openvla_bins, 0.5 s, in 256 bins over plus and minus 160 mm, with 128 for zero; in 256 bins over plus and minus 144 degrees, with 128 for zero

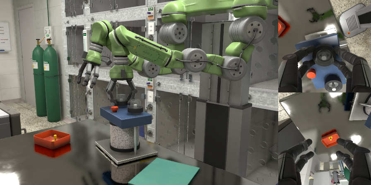R -243 -44 1170, -30 95 1, 48 16 -86, 59, tips 18 -38 147, 18 37 147, -18 38 147, -18 -37 147. L -71 35 1045, 0 98 19, 97 -5 23, 44, tips 18 29 147, 18 -30 146, -18 -28 146, -18 27 146. Base. Camera 1315, 0 -98 -19

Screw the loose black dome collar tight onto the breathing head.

128 128 128 128 128 128 121 128 128 128 128 128 128 128 128 128 128 128 128 128 128 128 128 180 138 58 128 128 128 128 128 128 128 128 128 128 128 128 128 128 128
